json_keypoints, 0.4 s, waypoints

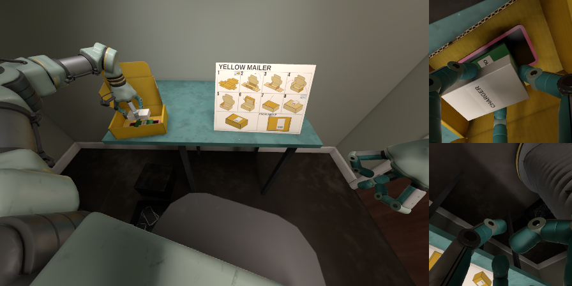R 351 -279 174, 2 14 -99, -50 86 11, 9, tips 0 0 147, 16 10 109, -16 10 108. L 509 543 84, 0 0 -100, -44 90 0, 54, tips 0 32 146, 32 -20 146, -31 -18 146. Base. Head 17 49. Camera 100 24 503, 63 19 -75, 30 -96 0
{"right": {"points": [348.8, -295.5, 293.3, 358.9, -291.4, 172.9, 344.1, -266.2, 176.1], "thumb": [0.0, 0.2, 146.7], "index": [16.1, 9.9, 108.6], "middle": [-16.4, 9.5, 108.0]}, "left": {"points": [508.7, 543.5, 203.9, 492.0, 576.5, 83.9, 525.0, 510.1, 84.0], "thumb": [0.0, 31.7, 145.9], "index": [32.5, -19.7, 146.1], "middle": [-30.6, -18.3, 146.5]}, "base": [0.0, 0.0, 0.000], "head": [0.300, 0.851]}

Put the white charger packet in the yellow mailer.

{"right": {"points": [347.5, -296.6, 293.9, 357.9, -292.7, 173.5, 342.7, -266.7, 176.9], "thumb": [0.0, -0.4, 146.6], "index": [15.4, 10.3, 109.1], "middle": [-15.9, 9.2, 107.7]}, "left": {"points": [508.0, 543.2, 159.9, 495.2, 570.0, 39.9, 521.8, 516.6, 40.0], "thumb": [0.0, 27.6, 144.9], "index": [20.8, -14.5, 143.1], "middle": [-17.6, -14.3, 142.5]}, "base": [-0.7, -0.2, 0.000]}
